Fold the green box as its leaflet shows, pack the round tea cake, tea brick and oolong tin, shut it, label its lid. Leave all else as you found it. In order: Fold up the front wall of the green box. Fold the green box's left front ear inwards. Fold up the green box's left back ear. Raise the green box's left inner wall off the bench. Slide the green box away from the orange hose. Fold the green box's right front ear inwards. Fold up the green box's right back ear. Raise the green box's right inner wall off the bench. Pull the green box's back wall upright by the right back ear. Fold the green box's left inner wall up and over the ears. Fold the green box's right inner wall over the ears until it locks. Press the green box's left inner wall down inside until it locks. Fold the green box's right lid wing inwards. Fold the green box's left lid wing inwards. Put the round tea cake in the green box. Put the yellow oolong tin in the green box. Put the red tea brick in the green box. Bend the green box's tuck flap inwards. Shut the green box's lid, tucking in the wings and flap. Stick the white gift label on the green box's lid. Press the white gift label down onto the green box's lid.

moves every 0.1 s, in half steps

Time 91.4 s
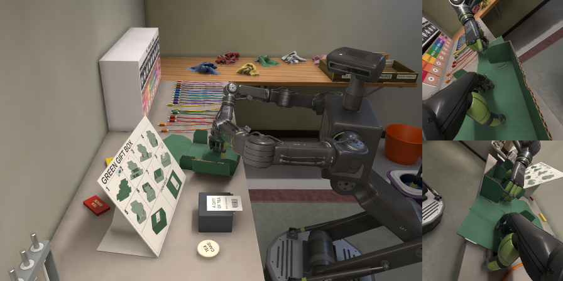C529 R525702627497600491472491404031t516515607i516578607m506544574r490540566l479539560e602670663 L516699570500600502508502400069t516496624i521414625m504411625r487411621l473409608e541639476

R496462476t500505498
R494458468
R494456472t500499500
R493458470t499497501
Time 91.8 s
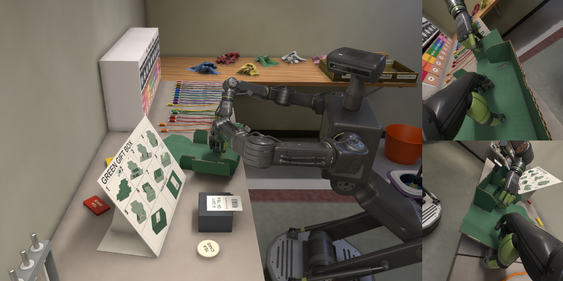C529 R524693621497600491473490404027t517518606i516578607m506544574r490540566l479539560e599667662 L516699570500600501508501400069t516496624i521413625m504410625r487411621l473409608e541639476

R491462466497500501500e485484493
R490470460494500501500t499497501e485486493
R491474459492500502500e488496493
R496486473
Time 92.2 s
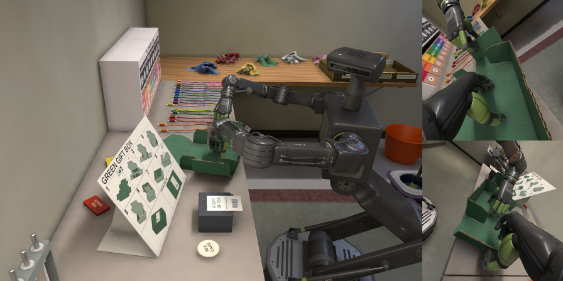C529 R523687613496599487473486405031t516515607i516578607m506544574r490540566l479539560e596665661 L516699570500600502508502400069t516496624i521413625m504411625r487411621l473409608e541639476

R499496494497500501500
R505510522
R509520546t500501500
R511528554
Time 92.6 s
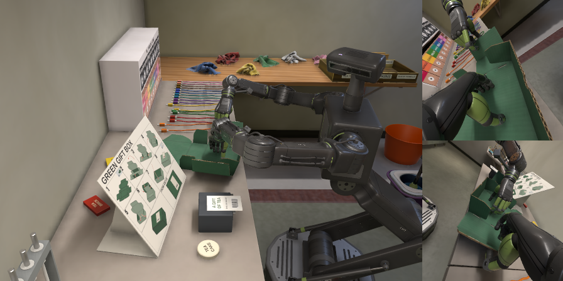C529 R524690620496599486473485405031t516515607i516578607m506544574r490540566l479539560e598666662 L516699570500600502508502400069t516496624i521413625m504411625r487411621l473409608e541639476

R511532550498500499500
R509536539497500501500
R506538525494500501500
R504538517493500503500
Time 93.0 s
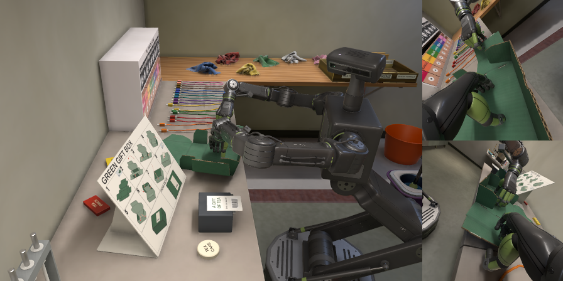C529 R525698627495598482473482405030t516515607i516578607m506544574r490540566l479539560e602669664 L516699570500600502508502400069t516496624i521413625m504411625r487411621l473409608e541639476

R502534511493500503500
R501522506
hold
hold
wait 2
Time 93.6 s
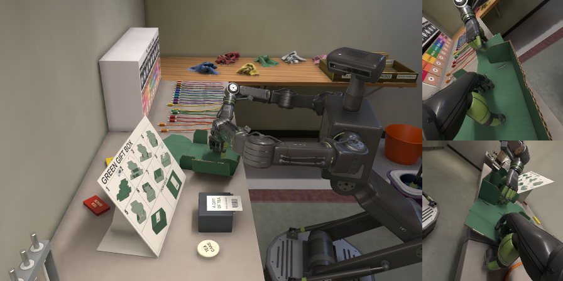C529 R526702628494598480473479406030t516515607i516578607m506544574r490540566l479539560e604672664 L516699570500600502508502400069t516496624i521413625m504411625r487411621l473409608e541639476

R499498497
R498496496
hold
hold
hold
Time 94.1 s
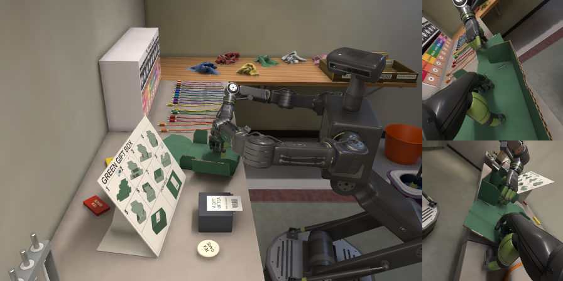C529 R525702628494598480473479406030t516515607i516578607m506544574r490540566l479539560e604672664 L516699570500600502508502400069t516496624i521413625m504411625r487411621l473409608e541639476

R502498482492500502500
R504494464482500505500
R503488457480500506500
R502480459480500506500e509510501
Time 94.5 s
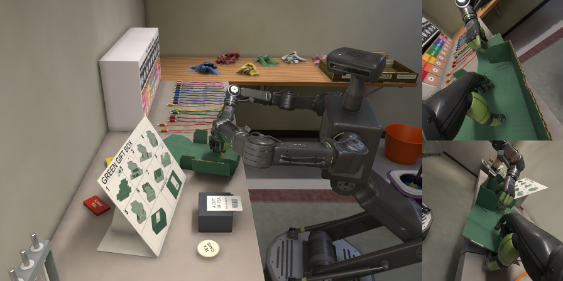C529 R526700622491595470474469409030t516515607i516578607m506544574r490540566l479539560e605675664 L516699570500600502508502400069t516496624i521413625m504411625r487411621l473409608e541639476

R497460463482500505500e502498501
R494442461486500503500
R489428453
R486424444
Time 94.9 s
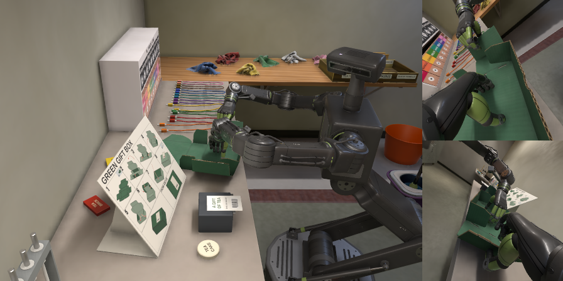C529 R525688612489591461475459412031t515515608i516578607m506544574r490540566l479539560e604673663 L516699570500600502508502400069t516496624i521413625m504411625r487411621l473409608e541639476

R485434434t501501499
R483442425
R480458416e460482477
R479474406
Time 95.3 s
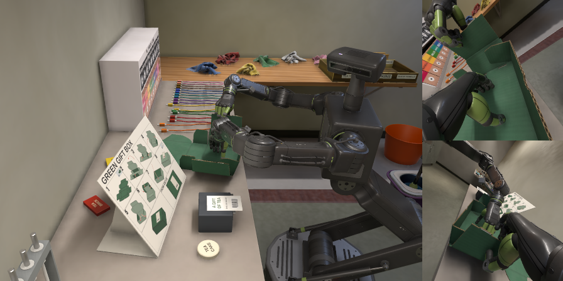C529 R522674598488592462475460412032t515513608i516578607m506544574r490541567l479539560e595668659 L516699570500600502508502400069t516496624i521414625m504411625r487411621l473409608e541639476

R478498401t501504498
R478512408
R486512444r500498499
R495506482t501505498
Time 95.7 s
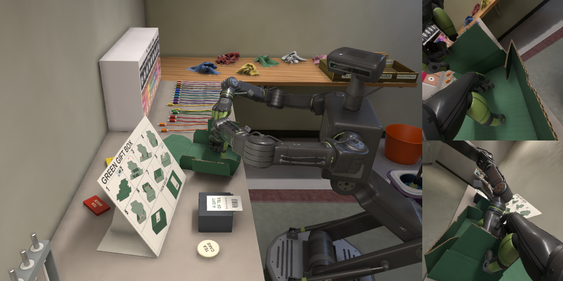C529 R519673582489592463476461411034t515512608i516578607m506544574r490542569l479539560e587667653 L516699570500600502508502400069t516496624i521413625m504411625r487411621l473409608e541639476

R503500528t502507498
R513492570e536500532
R519492593t501505498r500498497e544494540
R521490598
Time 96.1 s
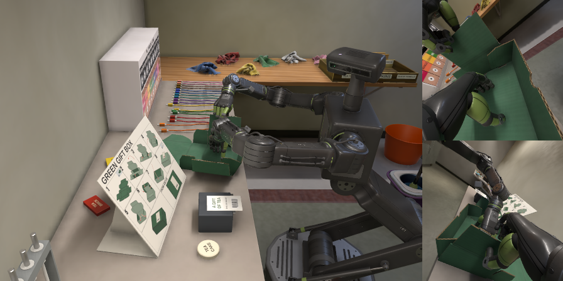C529 R521672594489592462475460412028t517518606i516578607m506544574r490540566l479539560e593667658 L516699570500600502508502400069t516496624i521413625m504410625r487411621l473409608e541639476

R516472586
R508454566504500500500t500498500r500501500
R489458536517498504500t499497501r500501501
R470472510526498507500t499496501
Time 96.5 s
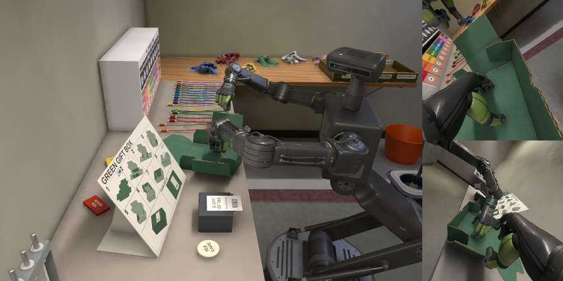C529 R522664609487593466476464410028t517518606i516578607m506544574r490539565l479539560e595661661 L516699570500600502508502400069t516496624i521413625m504411625r487411621l473409608e541639476

R463486495532498509500r500501501
R464492494533498507500
R478496498521500504500
R494498498508500503500
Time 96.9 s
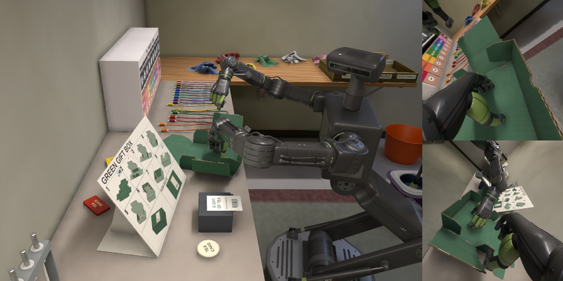C529 R515663609483597486479482404030t516516607i516578607m506544574r490540566l479539560e588654656 L516699570500600502508502400069t516496624i521413625m504410625r487411621l473409608e541639476

R500500500
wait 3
Rt500499501i500501502
Rt501496508i500507510m499501510r500500503l500500501
Rt503487515i502517517m498510532r499502527l501498514
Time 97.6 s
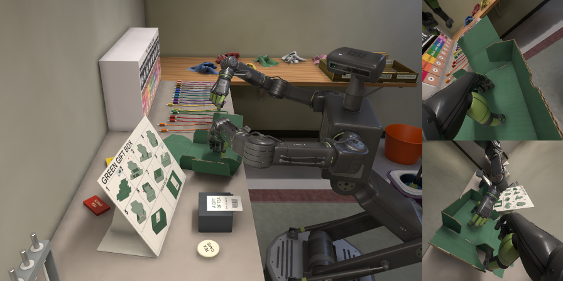C529 R515663609482597486479483404032t516514609i516580611m506544576r490540566l479539560e588654656 L516699570500600502508502400069t516496624i521413625m504411625r487411621l473409608e541639476

Rt497479515i504523514m498539547r496528551l499510538
Rt497479509i504519506m498559539r496553552l494542547
Rt499484502i504509501m499553520r498563529l492564529
Rt501493499i502503500m500525505r500543506l494552507
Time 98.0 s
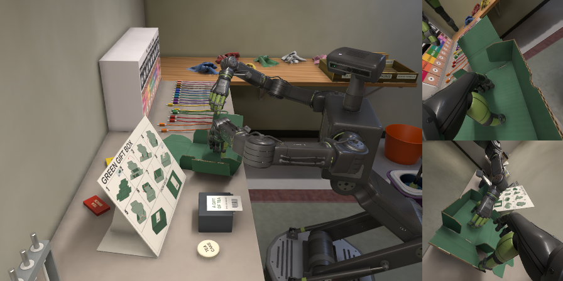C529 R515663609482597486479483404095t514491624i520605624m504596626r486586624l474574610e588654656 L516699570500600502508502400069t516496624i521413625m504411625r487411621l473409608e541639476

Rt501497499m500510499r501518499l499526494
Rr501507499l500509496
R489502495502500501500t499513501i500489501m500491499r500490499l501478504
R469510490506500502500t499516501i500484501r500490499l500477505
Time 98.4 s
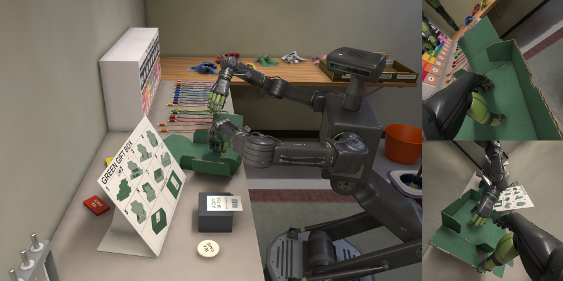C529 R514663609482597487479483404096t515490623i521603625m504604625r487603622l472598606e588654656 L516699570500600502508502400069t516496624i521413625m504411625r487411621l473409608e541639476

R456514487511500502500t500515501m500488500r500490499l500496502
R453516484512500503500t500512500i500489500m500488500r500488500l500499500
R453516484511500505500t500513500i500488500m500488500r500487500l500496500
R455514485511500505500t500513500i500488500m500488500r500488500l501487500
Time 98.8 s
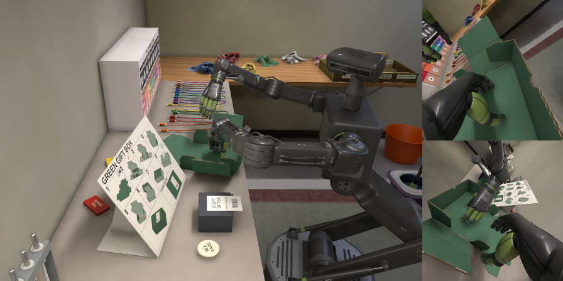C529 R504666606480598494479490403061t515509624i521585625m504587625r487586622l472583609e581652648 L516699570500600502508502400069t516496624i521413625m504411625r487411621l473409608e541639476

R455518485511500505500t500512500i500488500m500488500r500488500l500496500
R456520484511500505500t500508500i500495500m500489500r500490500l500496500e474486467
R463522488510500504500t500502500i500495500m500495500r500495500
R472526492508500503500t500502500i500497500m500496500r500496500
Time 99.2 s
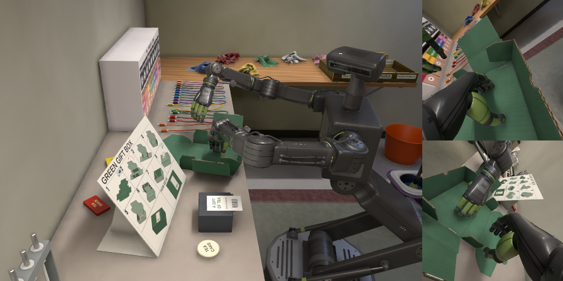C529 R495670603477597501479497402039t515520624i521575625m504574625r487575622l472576609e575649640 L516699570500600502508502400069t516496624i521413625m504411625r487411621l473409608e541639476

R484532495506500502500t500502500i500496500m500499500
R490530496t500502500i500499500m500498500
R494528498t500504499i500497499m500498499
R498528499t500500499i500501500m500499500
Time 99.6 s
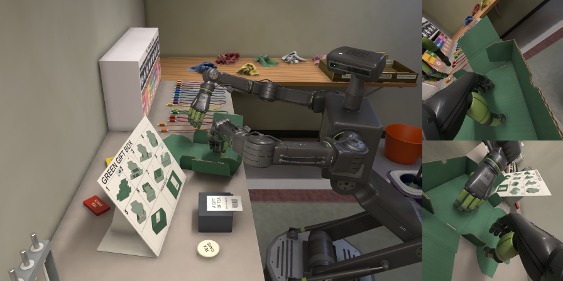C529 R492678602477597505479500402034t515522624i521571625m504572625r487572622l472575609e574652638 L516699570500600502508502400069t516496624i521413625m504411625r487411621l473409608e541639476

R500528500t500499500i500501500
R500528500
R500530500
R502528501
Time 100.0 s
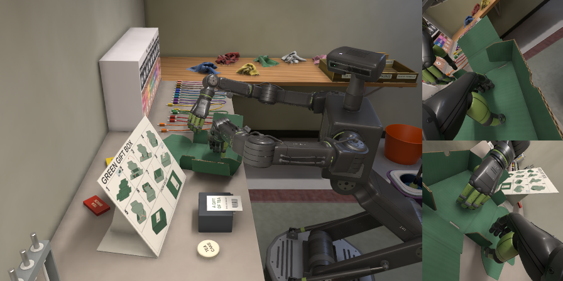C529 R491685602477597505479500402035t515521624i521572625m504572625r487572622l472575609e574656639 L516699570500600502508502400069t516496624i521413625m504411625r487411621l473409608e541639476

R502528501
R500530500
R500522500
hold
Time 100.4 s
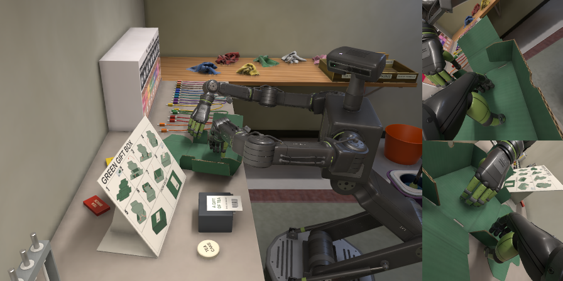C529 R492691602477597505479500402035t515521624i521572625m504572625r487572622l472575609e575659639 L516699570500600502508502400069t516496624i521413625m504411625r487411621l473409608e541639476

hold
R500498500
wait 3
R502498501
hold
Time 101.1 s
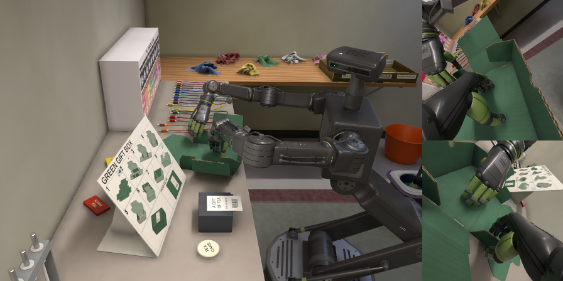C529 R492691602477597505479500402035t515521624i521572625m504572625r487572622l472575609e575659639 L516699570500600502508502400069t516496624i521413625m504411625r487411621l473409608e541639476

hold
R500500500
hold
Rt500506500i500495500m500494500r500494500l500494500
Rt500512500i500488500m500488500r500488500l500488500 L503526495
Rt500512500l500488500 L503528495
R498498499t500503499i500498499m500499499r500495500l501494500
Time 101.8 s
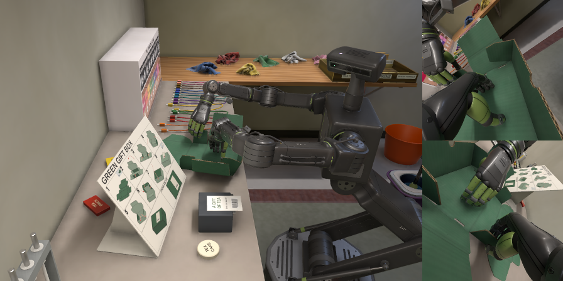C529 R492691602477597505479500402020t515529624i521565626m504564626r487564622l472567610e575659639 L516699570500600502508502400069t516496624i521413625m504411625r487411621l473409608e541639476

Rt501507498i500497499m500498499r500498500l501497500
R498498499t500500499i500499500r500499500
Rt501506499i500495500m500496500
R498498499t501509498i500494499m500496499
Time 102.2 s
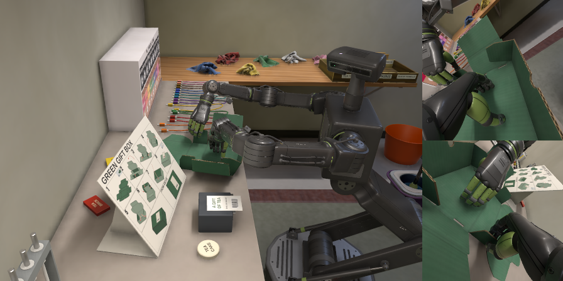C529 R491691602476597505479500402011t515534623i521560625m504560625r487560622l473562609e575659639 L516699570500600502508502400069t516496624i521413625m504411625r487411621l473409608e541639476

Rt500500501i500497500m500497500r500495500l500495500
R498500499t499499502i500497501m500496501
Rt499498502r500495500l500494500
Rt499502501i500496501m500496501r500495500l500495500
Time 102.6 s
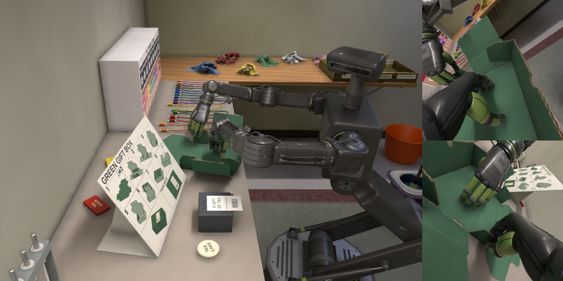C529 R491691602476597505479500402005t515536624i521556626m504556626r487556622l473557610e575659639 L516699570500600502508502400069t516496624i521413625m504411625r487411621l473409608e541639476

Rt500505500i500494500m500494500r500495500
Rt500505500
R502498501502500501500t500503499m500499499r500494500l500495500
R512490500501500506500t501509497i500495498m501499498
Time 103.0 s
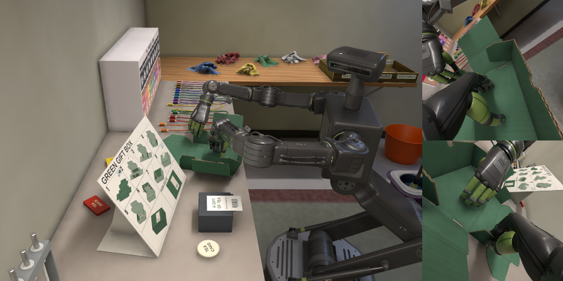C529 R491690602476597505479500402000t515537625i521553626m504553626r487550622l472553610e575659639 L516699570500600502508502400069t516496624i521413625m504411625r487411621l473409608e541639476

R522482500502500508500t502514495i499493497m501497498e524498537
R530480498502500511500t502516494i499492496m501496498e530500543
R535480496502500511500t502516494i499490496m500495498
R538484496501500510500
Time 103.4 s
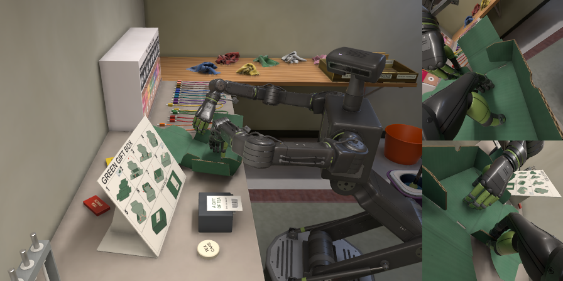C529 R496687602468595507479500402000t515539624i521553626m504553625r487547622l472549610e581660647 L516699570500600502508502400069t517496624i521413625m504411625r487411621l473409608e541639476

R541488495501500510500
R542492493502500508500
R542498493503500507500
R528502497
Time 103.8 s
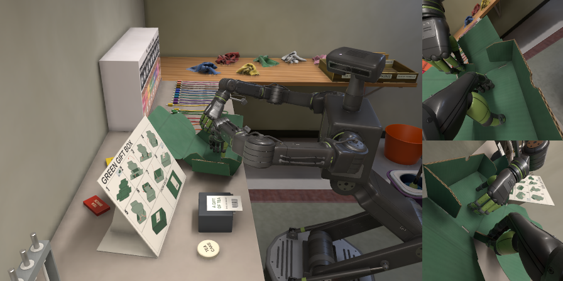C529 R504684601459591509479500402000t516539625i521552626m504553626r487547622l472549610e588662654 L516699570500600502508502400069t517496624i521413625m504411625r487411621l473409608e541639476

hold
hold
Rt500515494
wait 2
R509506501500502496500 L502528497496504500500
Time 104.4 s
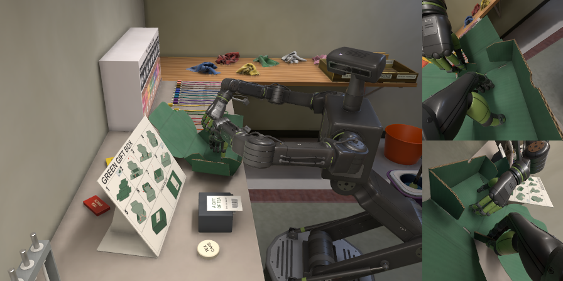C529 R505684601459591508479500402000t516539624i521552626m504553626r487547622l472549610e588662655 L516699570500600502508502400069t516496624i521413625m504411625r487411621l473409608e541639476

R511506505500504496500 L502528497496506500500
R513506506500506496500 L502528497496506500500
R513506506500506496500t499515495i499491497r501498499 L503528499496506500500
R513506506500506496500 L503528499497508501500
